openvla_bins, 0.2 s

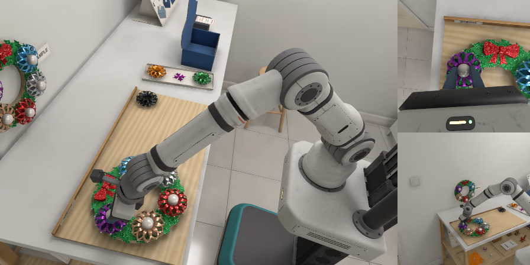R -235 220 747, -52 59 62, -1 -73 68, 29. Camera 1591, 14 -68 -72

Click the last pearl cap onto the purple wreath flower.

128 128 128 128 128 128 102
